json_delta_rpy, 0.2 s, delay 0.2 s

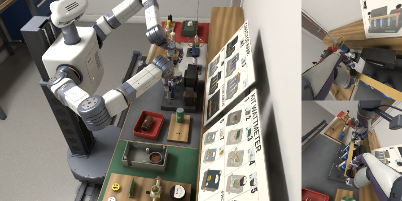R 524 -83 145, 0 -1 -100, 23 97 -1, 30, tips 15 24 124, 24 69 126, 6 70 126, -10 40 66, -22 39 59. L 524 120 145, 1 -1 -100, -65 -76 0, 30, tips 15 -24 124, 24 -69 125, 6 -69 125, -10 -40 66, -22 -39 59. Base. Camera 673 -1024 986, -18 70 -69, 98 19 -7

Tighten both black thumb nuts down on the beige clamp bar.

{"right": {"position": {"x": 0.0, "y": 0.5, "z": -0.4}, "rotation": {"roll": 0.0, "pitch": 0.0, "yaw": 25.1}}, "left": {"position": {"x": 0.4, "y": -0.7, "z": 0.5}, "rotation": {"roll": -0.1, "pitch": 0.0, "yaw": 24.4}}}
